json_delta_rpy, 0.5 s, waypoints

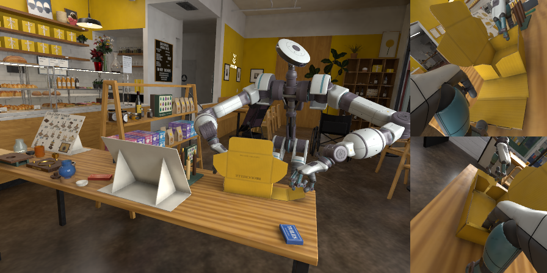R 741 -170 61, 4 -8 -100, -5 100 -8, 47, tips 22 12 153, 21 104 154, 8 54 92. L 679 223 43, 17 -14 -98, -74 64 -22, 35, tips 23 -19 139, 23 -95 140, 9 -54 92. Base. Camera 1881 375 530, -84 -49 -21, -51 86 4

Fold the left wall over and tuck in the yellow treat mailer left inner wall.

{"right": {"position": {"x": -1.8, "y": -3.0, "z": -25.8}, "rotation": {"roll": -3.6, "pitch": 2.1, "yaw": -0.1}, "grip": 0.40, "thumb": {"thumb_x": -0.1, "thumb_y": -0.7, "thumb_z": 0.0}, "index": {"index_x": 0.0, "index_y": -1.6, "index_z": 0.2}, "middle": {"middle_x": 0.2, "middle_y": 2.9, "middle_z": 5.2}}, "left": {"position": {"x": 6.7, "y": -20.7, "z": 25.3}, "rotation": {"roll": -3.4, "pitch": -3.5, "yaw": -2.7}, "grip": 0.25, "thumb": {"thumb_x": 4.2, "thumb_y": -5.1, "thumb_z": -2.4}, "index": {"index_x": -0.3, "index_y": -0.3, "index_z": -0.5}, "middle": {"middle_x": 0.0, "middle_y": 0.0, "middle_z": 0.1}}, "base": {"forward": 0.0, "left": -0.1, "turn_left": 0.0}}
